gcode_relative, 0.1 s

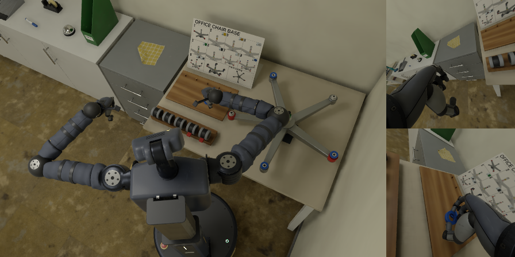R 562 -159 840, 1 0 -100, 95 30 1, 16, tips 17 25 106, 18 68 108, 6 44 65, -10 41 57, -21 41 52. L 461 309 992, -1 0 -100, -100 4 0, 28, tips 16 -17 107, 16 -77 107, 6 -43 74, -10 -40 66, -21 -39 60. Base. Camera -367 -190 2300, 47 7 -88, -5 -99 -11

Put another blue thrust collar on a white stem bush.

T1 G91 G1 X-9.8 Y-15.4 Z17.2 A0.0 B0.0 C0.0 S1.5
T1 M100 (middle) 0.0 1.0 -1.5
T1 M100 (little) -0.4 1.0 -0.7
T2 G91 G1 X0.0 Y0.0 Z0.0 A0.0 B0.0 C0.0 S28.0
